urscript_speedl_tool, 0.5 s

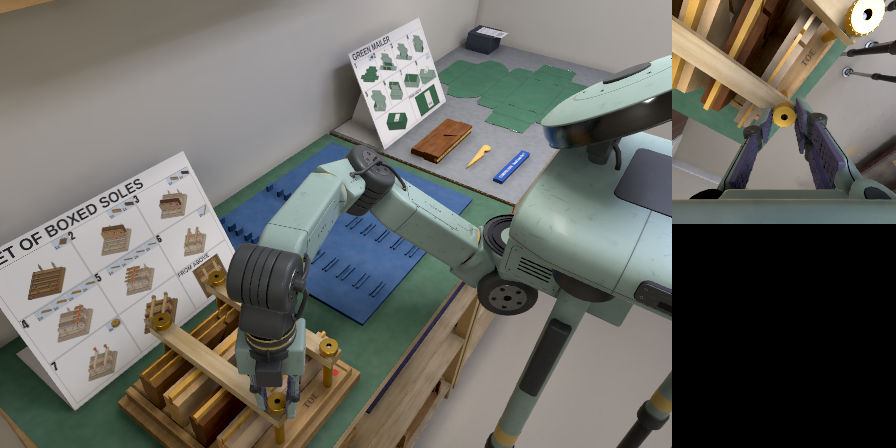R -64 661 405, 1 100 1, 100 -1 0, 28. Base. Camera 831, 2 64 77, 100 -3 0

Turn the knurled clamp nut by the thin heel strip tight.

speedl(in_tool([0.000, 0.000, 0.000, 0.00, 0.00, 0.01]), a=5)
rq_move(162)
set_base([0.000, 0.000, 0.000])
